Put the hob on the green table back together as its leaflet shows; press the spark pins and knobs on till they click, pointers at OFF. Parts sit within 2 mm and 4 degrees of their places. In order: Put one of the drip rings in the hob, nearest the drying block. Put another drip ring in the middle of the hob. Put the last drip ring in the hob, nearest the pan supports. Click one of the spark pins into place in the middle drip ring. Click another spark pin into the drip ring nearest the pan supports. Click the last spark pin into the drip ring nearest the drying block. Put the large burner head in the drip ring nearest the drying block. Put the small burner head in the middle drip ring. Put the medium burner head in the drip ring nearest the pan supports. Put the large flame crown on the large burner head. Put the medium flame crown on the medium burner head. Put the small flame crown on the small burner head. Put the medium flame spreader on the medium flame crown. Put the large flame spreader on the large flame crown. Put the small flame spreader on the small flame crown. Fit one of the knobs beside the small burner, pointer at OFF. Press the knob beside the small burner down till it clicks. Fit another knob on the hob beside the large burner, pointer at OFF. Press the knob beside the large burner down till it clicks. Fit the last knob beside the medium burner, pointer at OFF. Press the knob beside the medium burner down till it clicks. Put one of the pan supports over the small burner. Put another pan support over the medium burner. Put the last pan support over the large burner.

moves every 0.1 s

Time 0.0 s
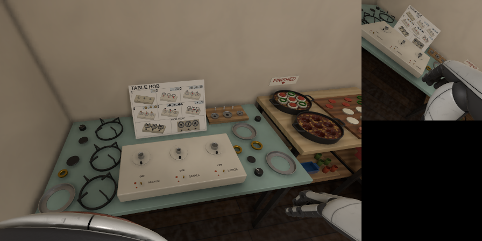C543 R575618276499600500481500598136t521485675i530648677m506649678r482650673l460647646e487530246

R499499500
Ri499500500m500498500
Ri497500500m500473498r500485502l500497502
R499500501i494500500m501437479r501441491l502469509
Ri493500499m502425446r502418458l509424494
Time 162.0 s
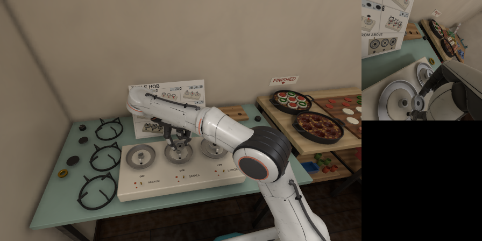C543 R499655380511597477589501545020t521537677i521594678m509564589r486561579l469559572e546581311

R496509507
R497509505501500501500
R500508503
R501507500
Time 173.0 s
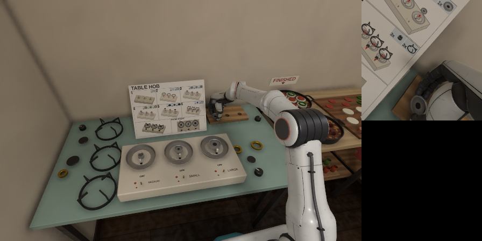C543 R554681464499600501471499596043t521530676i534593678m509595677r486558590l470556581e581585335

Rr499500496
Rm500494499r499501496l500501497
Rr500501496l500501497
hold
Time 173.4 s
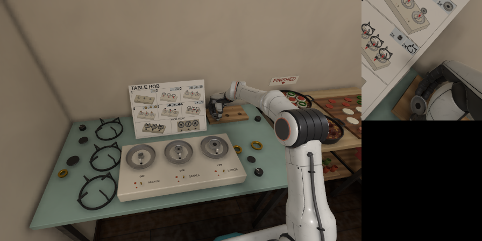C543 R554681464499600501471499596042t521530676i534593678m509595678r486558585l470558576e581585335

Rr500501496l500501497
hold
hold
R501493499t502512498r499502498l500501498
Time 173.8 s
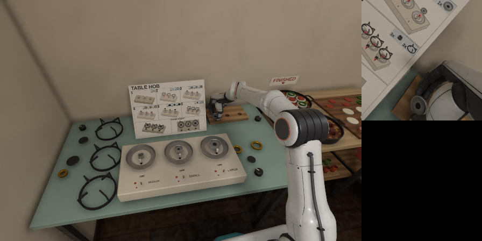C543 R554681464500600501471499596042t521530676i534592678m509595678r486559581l469559573e581585335

R501485499
R501473497501499500500
R501467492501497500500
R502463480500496500500
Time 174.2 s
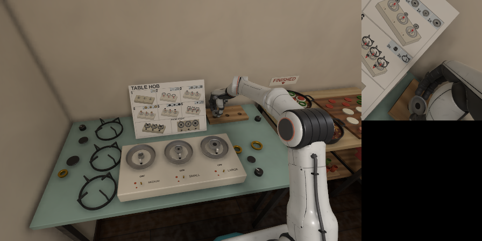C543 R554671463499600502469498595042t521530676i534592678m509594678r485560579l469560572e582582332

R502466467499495500500
R500470457500493500500
R498476450500492500500
R494482447499492500500
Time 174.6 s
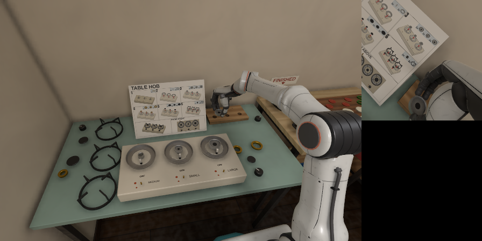C543 R555659446500600503461497592042t521530676i534592678m509594678r485560579l469560572e584571315

R489486448498491500500
R483489449498489500500
R479491449498488501500
R474492452498488501500
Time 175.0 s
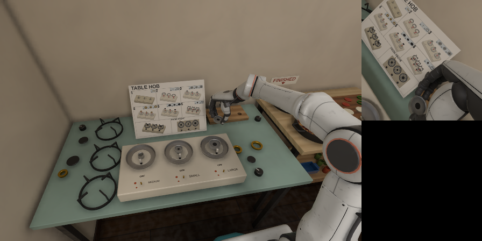C543 R548654424499600503447497585042t521530676i534592678m509594678r485560579l469560572e585565297

R468494455498488500500
R462496460498487500500
R458497464499486500500
R454497469499485501500
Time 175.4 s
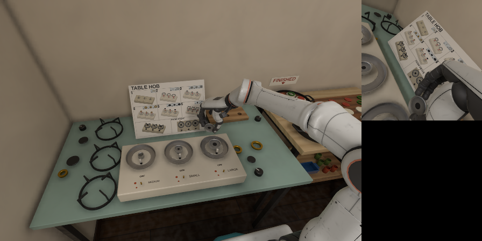C543 R532652406499600503432498573042t521530676i534592678m509594678r485560579l469560572e585563287

R451498473498484501500
R449498478498484501500
R448498482499484501500
R448499484499483501500
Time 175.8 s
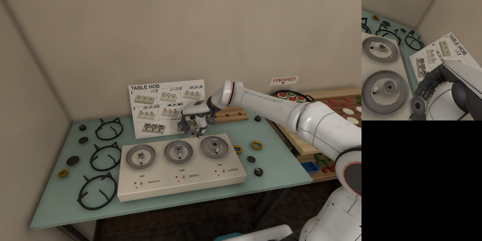C543 R511651396499600501417499555042t522530676i534592678m509594678r485560579l469560572e582564289

R447499486499483501500
R446500488500483502500
R445500488500483502500
R446500489499484502500
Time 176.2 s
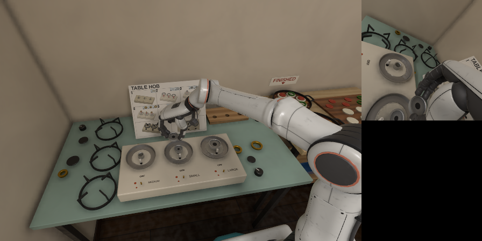C543 R487651391499600501405499532042t522530676i534592678m509594678r485560579l469560572e575566298

R446499489499484502500
R448500487500484501500
R451500485500485501500
R459501485500488502500
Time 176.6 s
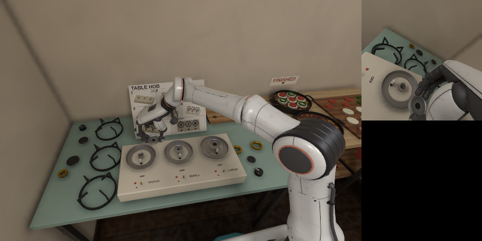C543 R465651386500600500400500509042t522530676i534592678m509594678r485560579l469560572e563572308

R468501485500491502500
R479503485500493502500
R488505487500495502500
R496503492
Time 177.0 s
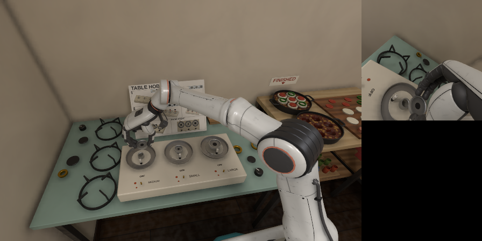C543 R455653380498600500400498498042t522530676i534592678m509594678r485560579l469560572e558574310

hold
hold
hold
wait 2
R502499499
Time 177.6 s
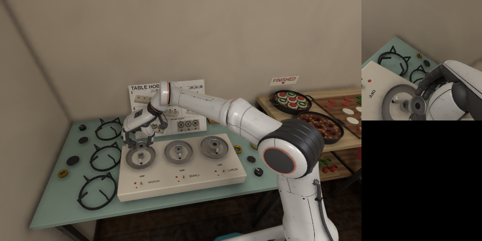C543 R454653379498600500400498498042t522530676i534592678m509594678r485560579l469560572e558574310

hold
R502498500
hold
hold
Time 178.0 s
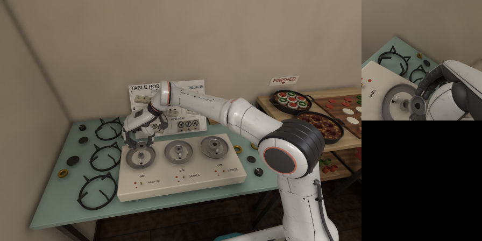C543 R455653379497600500400497498042t522530676i534592678m509594678r485560579l469560572e559574310

R501499499
R500500496500500499500
R498503491500499498500
R497506488501499498500
R497508490501500498500
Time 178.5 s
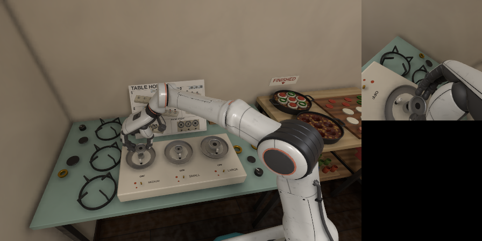C543 R454655376500600500400500497042t522530676i534592678m509594678r485560579l469560572e558574309

R499508492
R500507496
R501506498
R501506499
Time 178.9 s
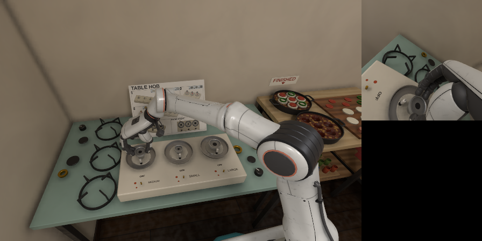C543 R453659374501600501400501497042t521530676i534592678m509594678r485560579l469560572e557574308

R501507499
R501507500
R501504499
R502501499
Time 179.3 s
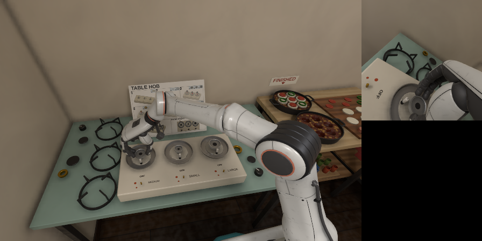C543 R453662374501600501400501497042t521530676i534592678m509594678r485560579l469560572e557574309

hold
hold
Rt501509499i499495499m500496499
R501498499t500503500i500498500m500499500
Rt500499500i500501500m500501500
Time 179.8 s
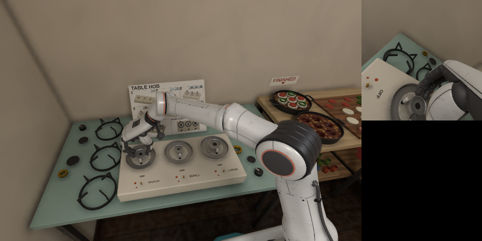C543 R453662374501600501400501497044t521529677i534593678m509595678r485560579l469560572e557574309

Rt500499500i500501500m500501500
Rt500498500i500502500m500502500
Rt500498500i500502500m500502500
Rt500495500i500507500m500507500r500499502l500499502
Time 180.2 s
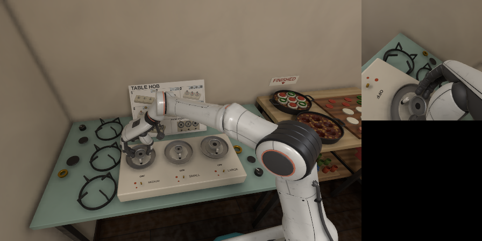C543 R453662374501600501400501497049t521526677i534596678m509598678r485560580l469560572e557574309

Ri500511500m500510500r501496505
Rt500498500i500510500r500498508l501497507
Rt500502500r500499506l501499504
Rr500500503l501498507
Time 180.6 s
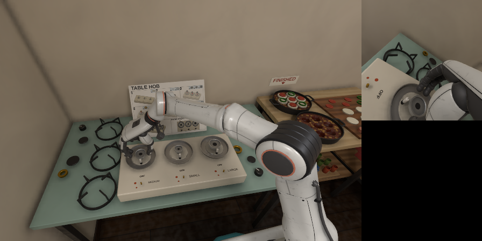C543 R453662374501600501400501497061t521525677i534607678m509607678r486558588l469557578e557574309

Rr500500503l501499506
Rr500500503l501498504
Rr500500503l501500502
R501494500r500500503
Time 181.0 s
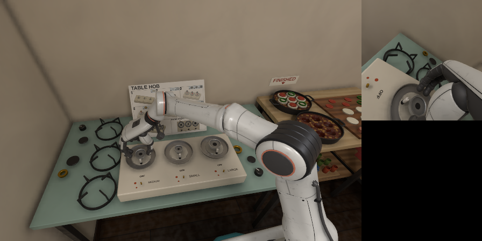C543 R453662374501600501400501497060t521525677i534607678m509607678r486557591l470555584e557574309

R502488500r500500503l500500501
R506481500l500500501
R511477501
R521481502
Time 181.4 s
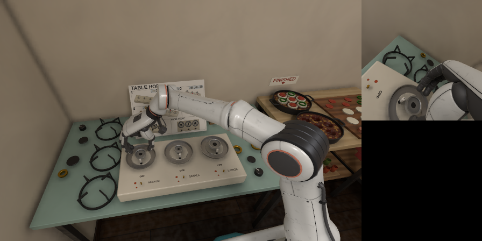C543 R456654375500600501400501497060t521526677i534607678m509607678r486557594l470556585e559573307

R532488504
R535494505499500500500
R532497504
R525499503
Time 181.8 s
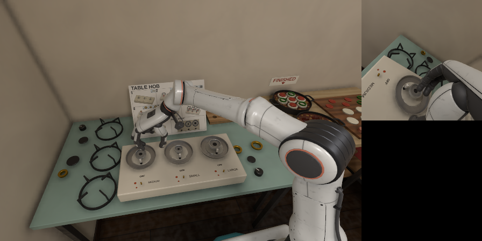C543 R469652377500600501400500497060t521526677i534607678m509607678r486557594l470556585e566569304

R519499502
R511499501
hold
hold
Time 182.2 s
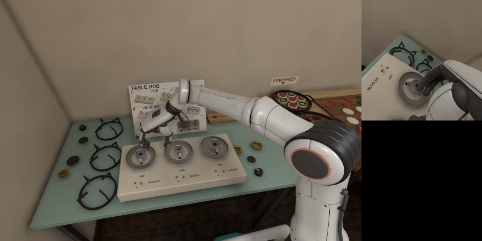C543 R473652378500600500400500497060t521526677i534607678m509607678r486557594l470556585e568569303

R501499499500500500500
hold
hold
B500504500
B500512500
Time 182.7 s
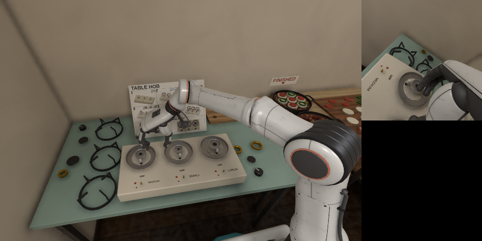C543 R472652377500600500400500497060t521526677i534607678m509607678r486557594l470556585e568569303

B501523500
B502535500
B502545500
B502552500
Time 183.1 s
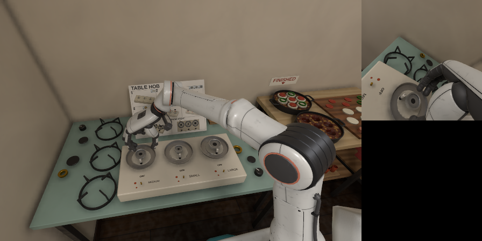C543 R456652375500600500400500497060t521526677i534607678m509607678r486557594l470556585e554569301

B502558500
B502562499
B503565499
B503566500
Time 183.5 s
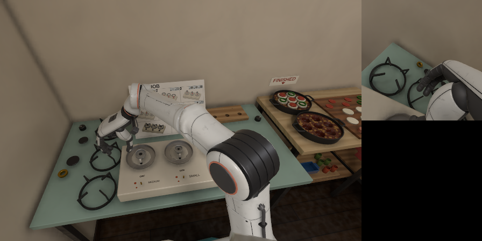C543 R429652371500600500400500497060t521526677i534607678m509607678r486557594l470556585e528569297

B502566500
B502562500
B502556500
B502549500
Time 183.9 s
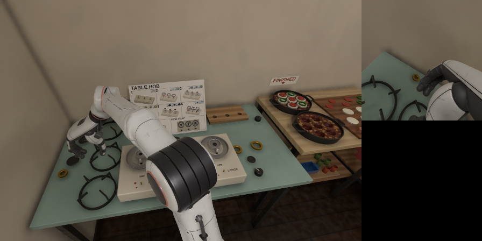C543 R403652367500600500400500497060t521526677i534607678m509607678r486557594l470556585e501569292

B502541500
B501530500
B501520500
B500509500
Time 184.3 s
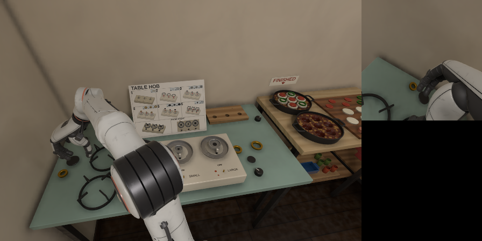C543 R391652365501600500400501497060t521526677i534607678m509607678r486557594l470556585e487569290

hold
hold
hold
hold
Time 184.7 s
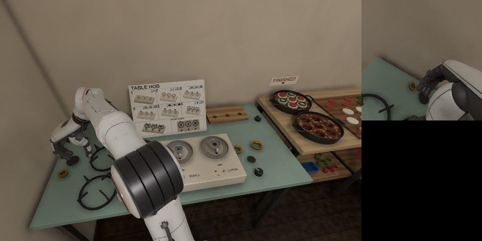C543 R392652365500600500400500497060t521526677i534607678m509607678r486557594l470556585e487569290

hold
hold
R506494500500501500500t500499500i500501500m500502500
R512489501500502500500t500495500i500505500m500505500
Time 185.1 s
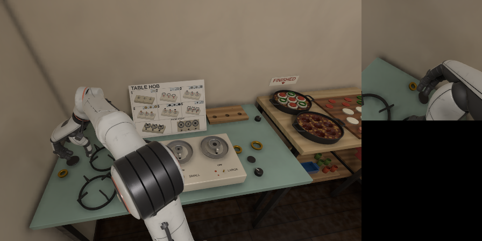C543 R393651365500600500400500498062t521525677i534608678m509608678r486557594l470556585e487568290

R523488504500503500500
R533491506500505500500
R543494508500507500500
R550496509500507500500
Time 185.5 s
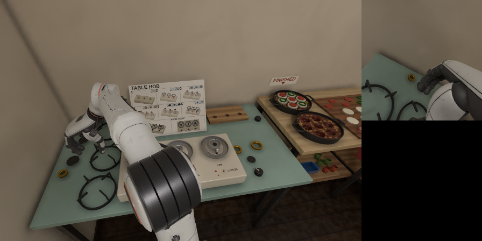C543 R408647368500600500400500507070t521521677i534612678m509612678r486557594l470556585e493566284

R553497510500508500500
R555498510500509499500
R556499510500510499500
R556499511500510499500
